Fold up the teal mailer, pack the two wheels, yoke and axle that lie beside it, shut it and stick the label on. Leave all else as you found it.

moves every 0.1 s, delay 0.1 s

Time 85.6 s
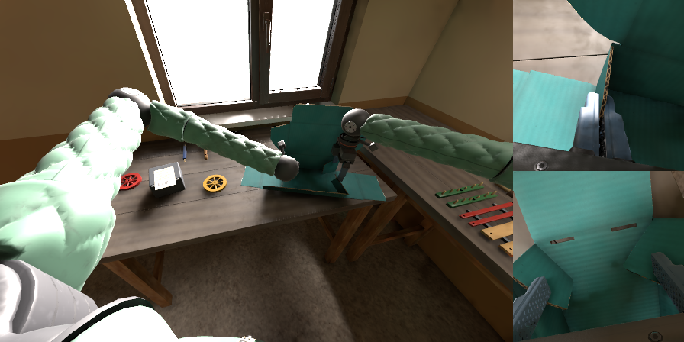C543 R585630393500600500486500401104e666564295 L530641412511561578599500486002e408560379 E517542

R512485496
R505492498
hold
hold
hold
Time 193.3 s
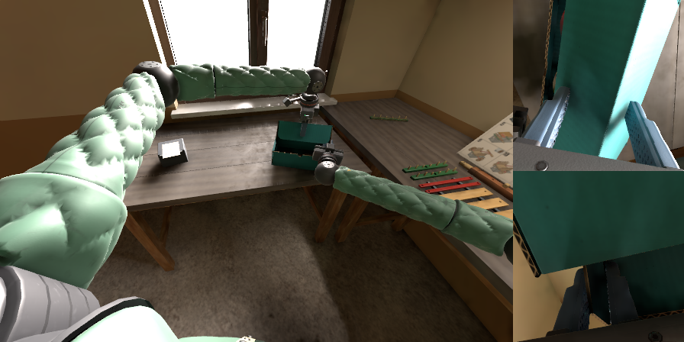C543 R579620425528500596404495528016e658603290 L551609433504599515521484596056e430544382 E517542

R497501471494494500491e515493484
R505504480489489500500e522482480
R510507488485486500484e525473480
R500500501500500500500 L499499500
hold
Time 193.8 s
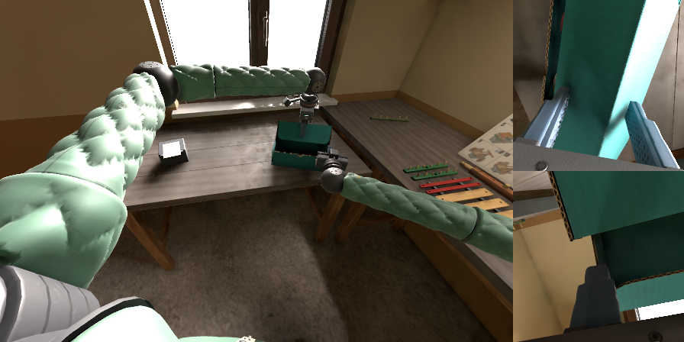C543 R579621418522506597403497522000e663600285 L551609434503599515521484596056e430544383 E517542

hold
hold
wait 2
Re499491507
Re500481511
R500499499
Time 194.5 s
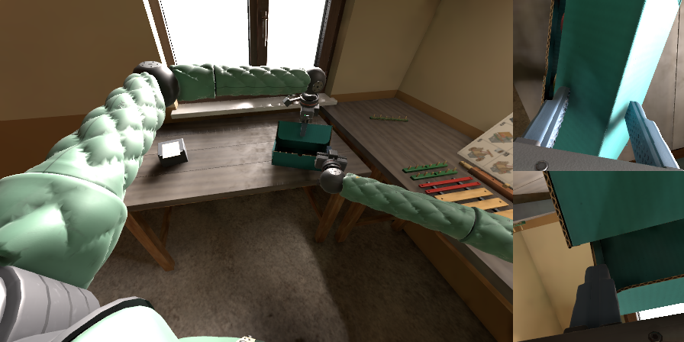C543 R578621418522506597403497522000e663599285 L551609433503599515521484596056e430544382 E517542

hold
hold
hold
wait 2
E489499
E465496
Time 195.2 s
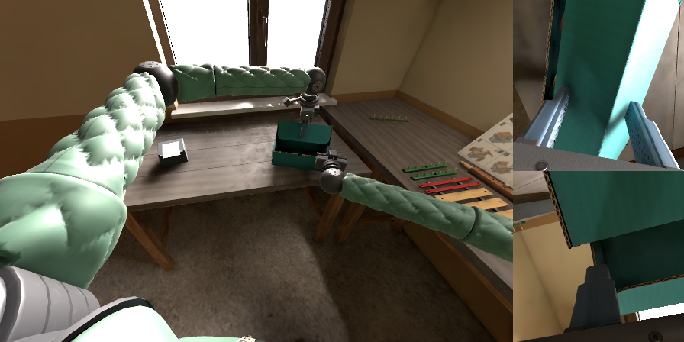C543 R577622418521506597402497522000e663600287 L550609434503599515521484597056e429544382 E517542

E431492
E397489
L500498499 E371486
E360485
E364485
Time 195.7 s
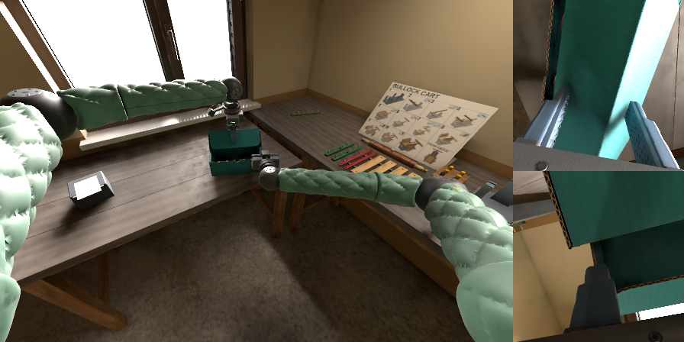C540 R476623431472507596404497472000e615601357 L445610432495599515471485595056e364545328 E488539

E382487
E414491
hold
hold
hold
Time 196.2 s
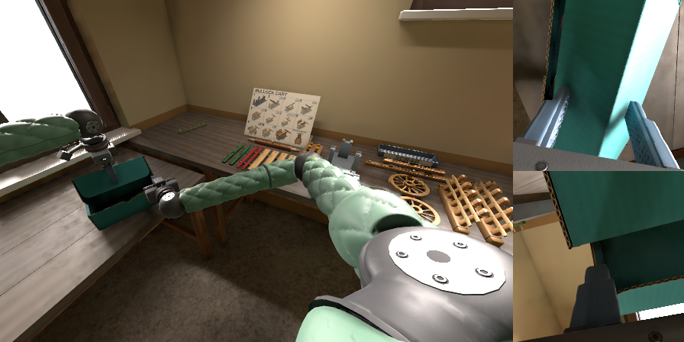C537 R392624401433506574425497434000e549602393 L363611388490599511434485573056e335546260 E463536

hold
hold
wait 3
R501498500 L502499500 B500501500
R502498502 L503499502 B499503500
R503499504 L503499504 B498505500
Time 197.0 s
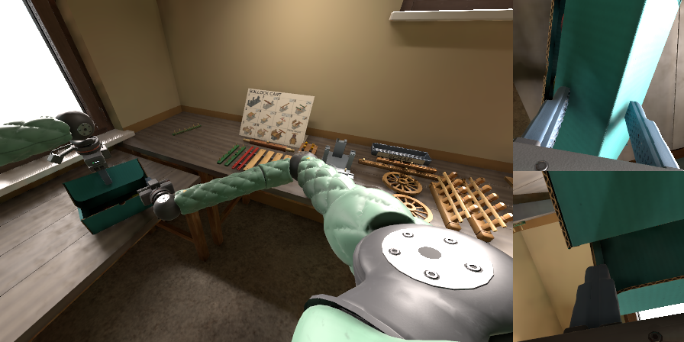C537 R390624400433507574426497433000e548602393 L362611387489599511433485573056e334546259 E462536

R504499505 L504499504 B497507499
R504498505 L505499505 B497509499
R505498507 L506499507 B497511500
R506498508 L505499509 B496512500
R507498510e505496501 L505500509 B496513500
